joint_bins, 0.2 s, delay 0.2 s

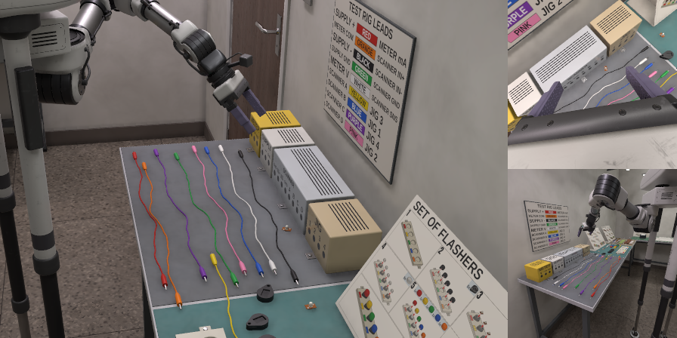R joints -52 111 86 136 -78 -45 -51, 646 -219 274, 42 -51 -75, -74 -67 4, 110. Torso joints 676. Base. Camera -253 -1430 946, 53 71 -47, 82 -58 5

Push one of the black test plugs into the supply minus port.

130 132 128 125 110 105 113 255 127 128 128 128
